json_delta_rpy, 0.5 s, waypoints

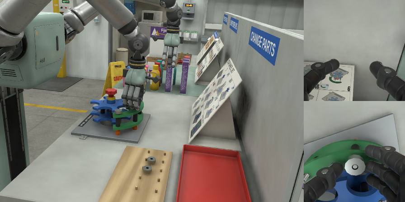R 499 -32 118, -1 1 -100, -26 -97 0, 29, tips 0 -24 145, 23 23 146, 0 23 146, -23 23 146. L 588 327 214, 0 -1 -100, 0 100 -1, 41, tips 0 30 145, 23 -102 129, 0 -28 146, -23 -100 131. Base. Camera 704 -1021 495, -13 93 -34, 98 16 6

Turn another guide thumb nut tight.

{"right": {"position": {"x": -0.1, "y": -0.4, "z": 0.2}, "rotation": {"roll": 0.0, "pitch": -0.4, "yaw": 40.2}, "grip": 0.07, "thumb": {"thumb_x": 0.0, "thumb_y": 10.2, "thumb_z": -2.5}, "index": {"index_x": 0.0, "index_y": -5.2, "index_z": -0.5}, "middle": {"middle_x": 0.0, "middle_y": -5.7, "middle_z": -1.1}, "ring": {"ring_x": 0.0, "ring_y": -5.2, "ring_z": -0.5}}, "left": {"position": {"x": 0.2, "y": -0.2, "z": 0.4}, "grip": 0.33, "thumb": {"thumb_x": 0.0, "thumb_y": 0.2, "thumb_z": 0.3}, "index": {"index_x": 0.0, "index_y": 0.6, "index_z": 0.3}, "middle": {"middle_x": 0.0, "middle_y": -0.3, "middle_z": -0.1}, "ring": {"ring_x": 0.0, "ring_y": -3.2, "ring_z": -3.1}}}
